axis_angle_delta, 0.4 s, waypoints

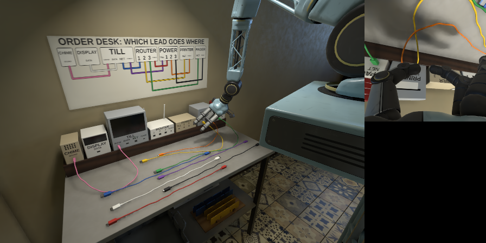R 672 -267 932, 48 3 -88, -4 100 2, 19, tips 0 -22 158, 30 125 157, 0 20 160, -30 124 157. Base. Camera 67 530 1366, 68 -62 -40, -68 -73 -2

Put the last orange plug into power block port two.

position: 2.0 10.7 0.3; rotation: 0.03 0.00 1.00 25.9; gripper: 1.9; thumb: 0.0 0.0 0.0; index: 0.0 0.0 0.0; middle: 0.0 0.0 0.0; ring: 0.0 0.0 0.0
